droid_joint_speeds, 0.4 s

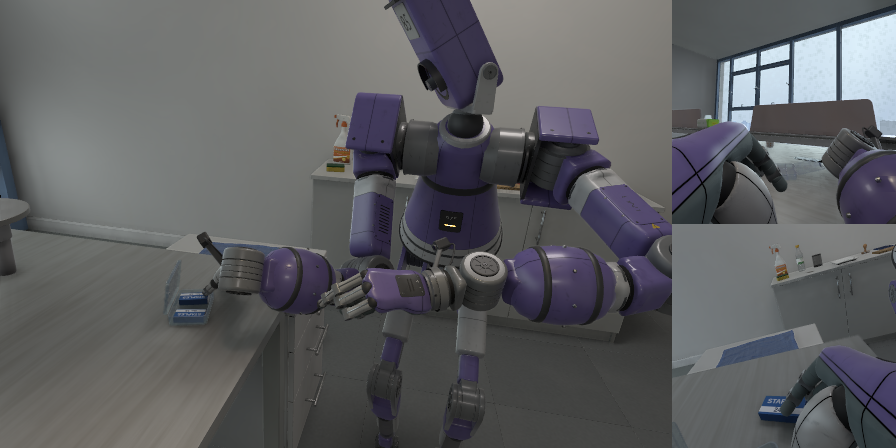R joints 66 -11 36 94 -92 -115 139, 363 -445 31, -13 -73 -67, -98 17 0, 26, tips 15 19 124, 15 75 125, 6 44 74, -10 40 66. L joints 102 32 -89 111 0 -16 106, 491 -148 123, -1 -80 -60, -74 41 -53, 25, tips 15 -19 125, 15 -75 125, 6 -43 74, -10 -40 66. Torso joints 296. Camera 1025 3 459, -90 -27 -34, -30 95 5

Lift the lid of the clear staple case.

[-0.05, -0.07, -0.03, 0.06, -0.03, -0.03, 0.03, 0.73, 0.000, 0.000, 0.000, 0.000, 0.000, 0.000, 0.000, 0.000, 0.000, 0.000, 0.000, 0.000, 0.00, 0.00, 0.00, 0.00, 0.00, 0.00, 0.00, 0.74, 0.000, 0.000, 0.000, 0.000, 0.000, 0.000, 0.000, 0.000, 0.000, 0.000, 0.000, 0.000, 0.000]
